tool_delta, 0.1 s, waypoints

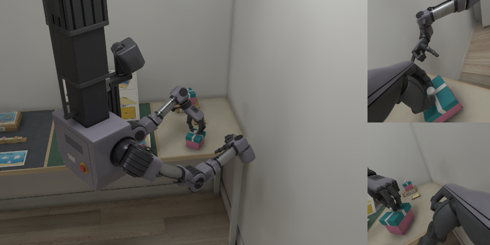R 196 1308 1805, -73 50 46, 46 -14 88, 77, tips 10 -16 121, 22 42 63, 5 111 125, -11 38 58, -27 36 54. L 67 1291 1892, 4 100 -2, -88 5 47, 19, tips 14 -31 122, 22 -66 126, 5 -63 124, -12 -43 55, -28 -40 51. Base. Camera 2187, 0 55 84, 100 0 0

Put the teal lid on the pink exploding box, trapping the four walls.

R500501499501500501499t500499500i500500500m500500500r500500500l500500500 L500498448501500500509t499510501i500499500m500501500r500501501l500500500 B499500500
